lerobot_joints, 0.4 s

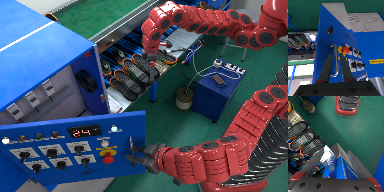R joints 48 37 -29 5 21 -40 20, 655 -169 1169, 0 0 -100, 0 100 0, 80. L joints -6 31 24 8 49 -36 -59, 780 279 1249, 58 -49 -65, 65 76 0, 24. Torso joints 761. Camera 781 582 1924, -8 -62 -78, -99 12 0
{"right_j1.pos": 47.8, "right_j2.pos": 37.1, "right_j3.pos": -29.4, "right_j4.pos": 4.8, "right_j5.pos": 20.9, "right_j6.pos": -39.7, "right_j7.pos": 19.7, "right_grip.pos": 100, "left_j1.pos": -6.1, "left_j2.pos": 31.3, "left_j3.pos": 24.0, "left_j4.pos": 8.1, "left_j5.pos": 48.9, "left_j6.pos": -36.0, "left_j7.pos": -59.4, "left_grip.pos": 30, "t1.pos": 761.5}

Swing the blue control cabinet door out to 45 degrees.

{"right_j1.pos": 47.6, "right_j2.pos": 37.1, "right_j3.pos": -29.3, "right_j4.pos": 4.8, "right_j5.pos": 20.9, "right_j6.pos": -39.6, "right_j7.pos": 19.7, "right_grip.pos": 100, "left_j1.pos": -6.4, "left_j2.pos": 31.3, "left_j3.pos": 24.9, "left_j4.pos": 8.3, "left_j5.pos": 49.4, "left_j6.pos": -36.5, "left_j7.pos": -59.3, "left_grip.pos": 31, "t1.pos": 761.5}
